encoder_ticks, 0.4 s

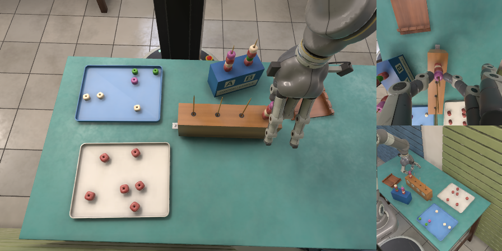R joints -52 34 -14 101 -4 50 13, 490 366 986, 5 1 -100, 99 15 5, 20, tips 0 -24 175, 30 106 172, 0 19 178, -30 99 175. Torso joints 827. Base. Camera 797 184 1512, -36 -5 -93, -17 98 1
1459,2440,1893,3201,2001,2616,2193,20,0,-24,175,30,106,172,0,19,178,-30,99,175,827,0,0,2048

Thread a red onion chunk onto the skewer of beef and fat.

1459,2440,1893,3201,2001,2616,2193,26,0,-28,175,30,110,169,0,23,178,-30,107,170,827,0,0,2048
